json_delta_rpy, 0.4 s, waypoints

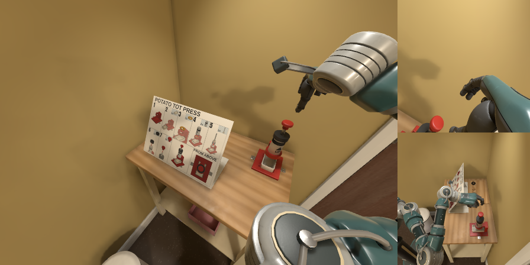R 186 -567 368, 12 -40 -91, 25 -87 41, 60, tips 15 9 125, 24 84 125, 7 84 125, -10 40 66, -21 39 59. Base. Camera 112 -63 563, 57 -52 -64, -68 -73 0

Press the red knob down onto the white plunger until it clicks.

{"done": true}
